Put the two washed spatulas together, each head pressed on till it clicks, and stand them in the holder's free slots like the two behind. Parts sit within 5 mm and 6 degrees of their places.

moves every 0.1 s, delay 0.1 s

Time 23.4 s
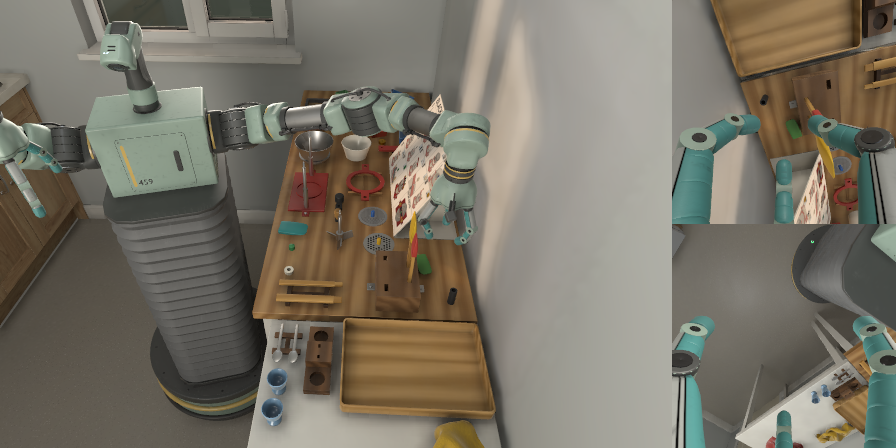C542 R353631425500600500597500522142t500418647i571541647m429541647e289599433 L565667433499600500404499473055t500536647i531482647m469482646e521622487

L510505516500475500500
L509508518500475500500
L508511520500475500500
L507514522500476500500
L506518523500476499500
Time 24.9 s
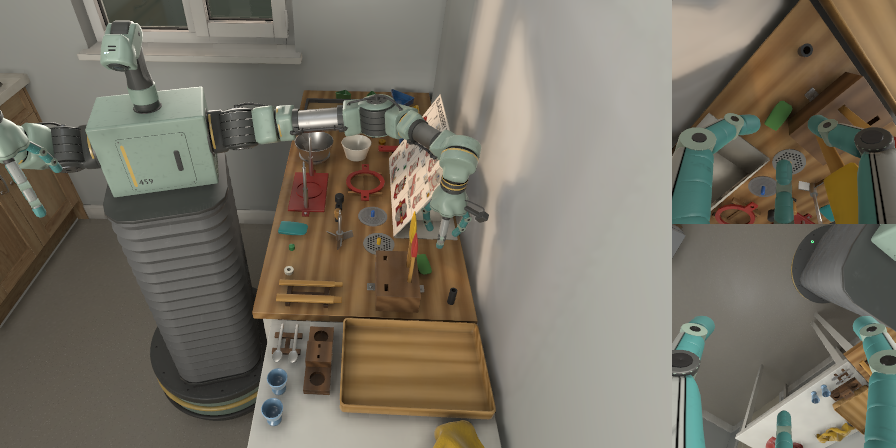C542 R353631425500600500597500522142t500418647i571541647m429541647e289599433 L571696460499600500474500403056t500536647i531482647m469482646e531641516

L493538520500475500500
L494534516500477500500
L495529513500480500500
L496522509500484500500
L497515506500488500500
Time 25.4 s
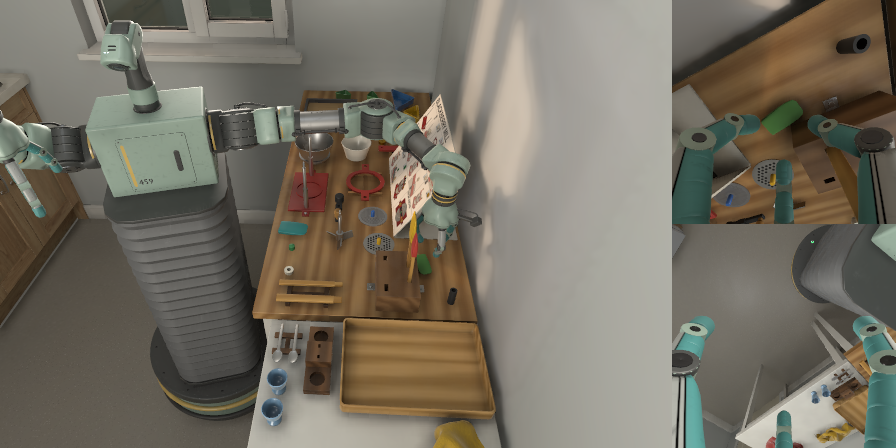C542 R353631425500600500597500522142t500418647i571541647m429541647e289599433 L570710467499600500506500400056t500536647i531482647m469482646e531649525

hold
hold
hold
L499499501
hold
hold
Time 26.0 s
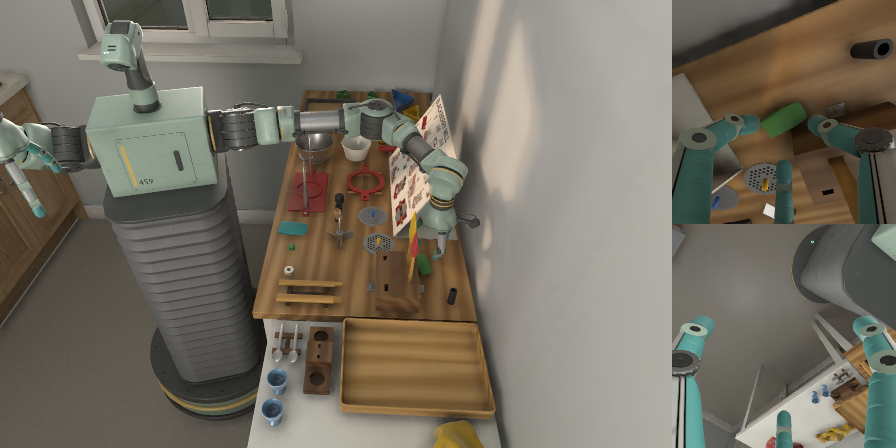C542 R353631425500600500597500522142t500418647i571541647m429541647e289599433 L569714468498600500514500401056t500536647i531482647m469482646e531650527

L497501503498500500500
L495505505494500499500
L493512509489499498500
L491519511486499496500
L490527510486499496500
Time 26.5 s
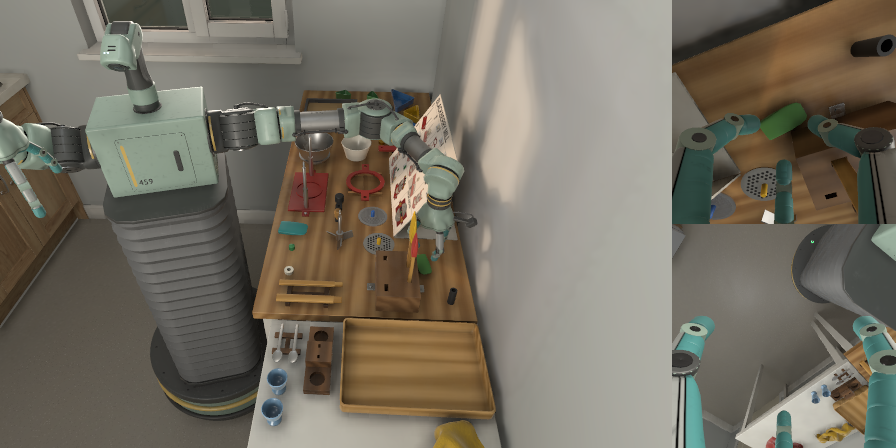C542 R353631425500600500597500522142t500418647i571541647m429541647e289599433 L568716469500600493514493401056t500536647i531482647m469482646e531652531

L490531506489500497500
L492531503
L495528500
L497520500
L498512500
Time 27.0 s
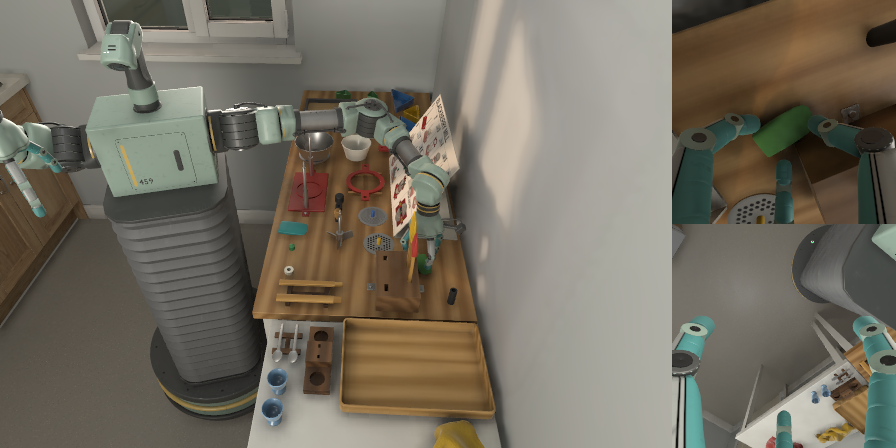C542 R353631425500600500597500522142t500418647i571541647m429541647e289599433 L566728470503598482514482403056t500536647i531482647m469482646e529657541

hold
hold
hold
L499500501i500499500
Lt500495499i496501500m503501500
Lt500488499i490505500m510505500
